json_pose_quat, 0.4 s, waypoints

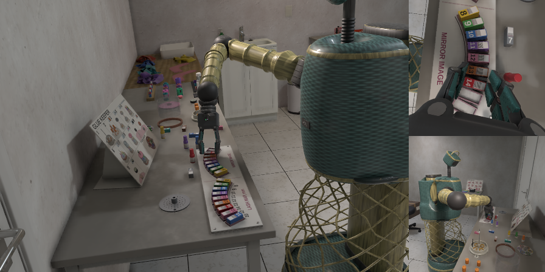R 534 -157 842, 15 40 -91, 94 -35 0, 47. Base. Camera 790 1150 1449, -17 -91 -38, -97 22 -9
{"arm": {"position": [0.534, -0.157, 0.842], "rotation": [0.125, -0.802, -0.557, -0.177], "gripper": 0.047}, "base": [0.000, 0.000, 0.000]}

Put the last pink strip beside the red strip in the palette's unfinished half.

{"arm": {"position": [0.534, -0.157, 0.841], "rotation": [0.122, -0.803, -0.557, -0.174], "gripper": 0.062}}
